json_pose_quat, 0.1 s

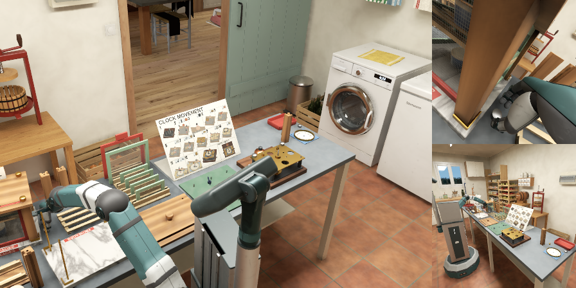R 373 -631 36, 21 3 -98, 15 -99 0, 34, tips 15 22 125, 21 71 125, 4 72 125. Base. Camera 307 728 1186, -38 -76 -53, -90 43 3
{"arm": {"position": [0.373, -0.631, 0.036], "rotation": [0.008, -0.991, -0.074, -0.107], "gripper": 0.034, "thumb": [0.015, 0.022, 0.125], "index": [0.021, 0.071, 0.125], "middle": [0.004, 0.072, 0.125]}, "base": [0.000, 0.000, 0.000]}

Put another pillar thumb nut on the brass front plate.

{"arm": {"position": [0.375, -0.630, 0.019], "rotation": [0.006, -0.991, -0.076, -0.107], "gripper": 0.035}}
